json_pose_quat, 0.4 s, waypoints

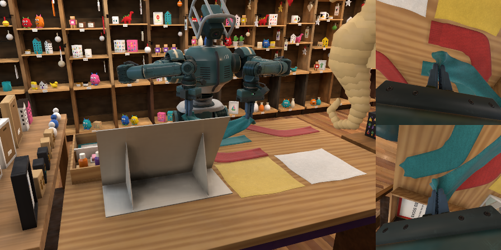R 381 -242 158, -1 -1 -100, 83 55 -1, 3. L 514 -6 156, -1 0 -100, -1 -100 0, 4. Base. Camera 1632 -662 560, -90 30 -33, 32 95 -1
{"right": {"position": [0.381, -0.242, 0.158], "rotation": [0.002, -0.473, -0.881, 0.005], "gripper": 0.003}, "left": {"position": [0.514, -0.006, 0.156], "rotation": [0.002, 1.000, -0.006, -0.005], "gripper": 0.004}, "base": [0.000, 0.000, 0.000]}

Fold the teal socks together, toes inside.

{"right": {"position": [0.375, -0.291, 0.158], "rotation": [0.001, -0.472, -0.881, 0.006], "gripper": 0.000}, "left": {"position": [0.507, -0.055, 0.156], "rotation": [0.003, 1.000, -0.007, -0.004], "gripper": 0.006}}
